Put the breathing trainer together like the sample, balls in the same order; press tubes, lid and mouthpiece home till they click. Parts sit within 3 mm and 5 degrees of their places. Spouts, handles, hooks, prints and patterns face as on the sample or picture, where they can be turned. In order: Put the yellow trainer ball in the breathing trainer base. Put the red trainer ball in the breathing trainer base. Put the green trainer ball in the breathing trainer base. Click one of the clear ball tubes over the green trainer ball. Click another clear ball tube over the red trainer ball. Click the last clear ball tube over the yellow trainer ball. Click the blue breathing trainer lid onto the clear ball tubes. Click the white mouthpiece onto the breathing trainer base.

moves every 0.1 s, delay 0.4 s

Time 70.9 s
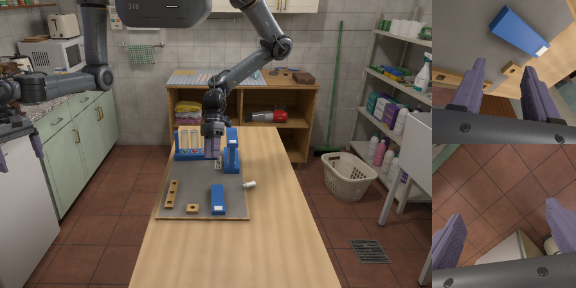C527 R360613441511599489450496414094e391571528 L498639497498586449560460431042e561547562

L505519483498477514500
L505515489499484509500
L503511494499490506500
L501506497499495503500
hold
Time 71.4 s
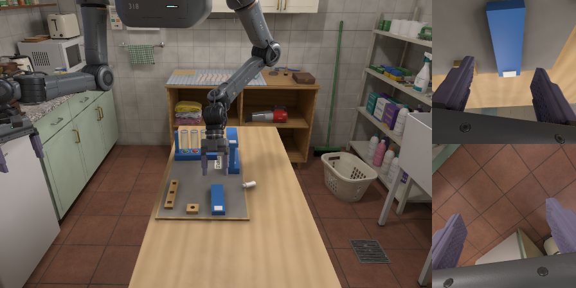C527 R360613441511599489450496414094e391571528 L501649482502587451598490486067e551553563

hold
hold
L500509498
L501518496
L500522494
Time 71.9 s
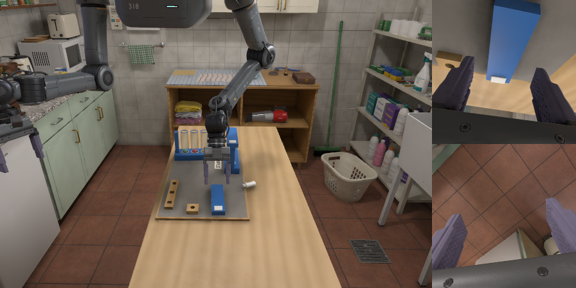C527 R360613442511599489450496414094e391571528 L503655479502586450600500504067e546556563

L500522494
L500517496501501500500
L500510498
L501505499
hold
